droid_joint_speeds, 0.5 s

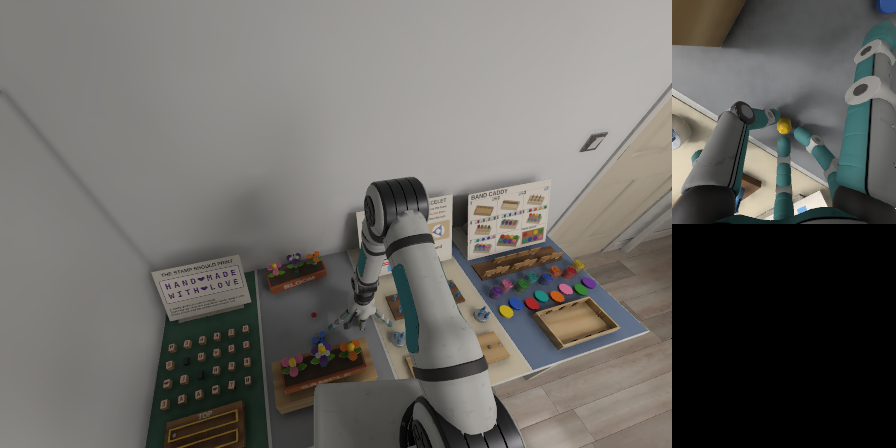R joints -9 61 112 1 7 8, 474 70 19, 0 0 -100, 100 0 0, 27, tips 0 -22 146, 110 -35 132, 13 17 147, -13 18 146, -107 -35 135. Torso joints 824. Base. Camera 23 183 1009, 69 -4 -72, -5 -100 0

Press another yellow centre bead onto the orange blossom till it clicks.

[0.00, 0.01, -0.01, -0.01, 0.00, 0.01, 0.85, 0.000, 0.003, 0.000, 0.000, 0.000, 0.000, -0.004, -0.006, 0.000, 0.004, -0.005, 0.001, -0.004, -0.001, -0.004, 0.000, 0.000, 0.000, 0.000]
